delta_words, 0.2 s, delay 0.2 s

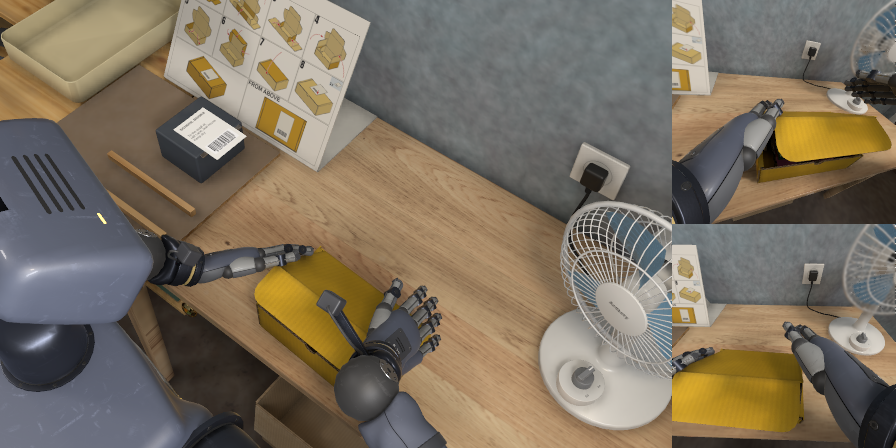R 49 960 527, -35 82 45, 81 3 58, 30, tips 56 103 74, 27 144 96, 4 153 102, -18 145 98, -40 123 85. L -86 1010 599, 59 67 -44, -59 -1 -81, 30, tips 54 -104 75, 27 -143 96, 5 -154 102, -17 -145 98, -40 -122 85. Base. Camera 1116, 0 80 60, 100 -1 0

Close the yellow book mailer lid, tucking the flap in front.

R left 2 up 13 away 13 tipnear 7 cw 2 tipright 4t499500500i500501499m501500500l500499500 L right 0 tipaway 0 close 3t500500499m500504503r500500499l500500501 B500500500
